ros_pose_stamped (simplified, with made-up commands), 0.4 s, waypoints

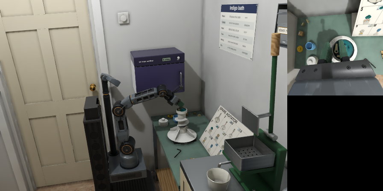R 473 -40 266, 73 9 -68, 14 -99 1, 23. Base. Camera 8 -1577 963, 12 93 -36, 99 -15 -6
pose: {position: {x: 0.4732, y: -0.0399, z: 0.2656}, orientation: {x: -0.914, y: -0.065, z: -0.401, w: 0.022}}
gripper: {position: 0.0227}
base: {forward: 0.0000, left: 0.0000, turn_left: 0.000}

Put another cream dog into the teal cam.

pose: {position: {x: 0.4830, y: -0.0122, z: 0.2879}, orientation: {x: -0.912, y: -0.065, z: -0.404, w: 0.025}}
gripper: {position: 0.0437}
base: {forward: 0.0002, left: 0.0000, turn_left: -0.001}
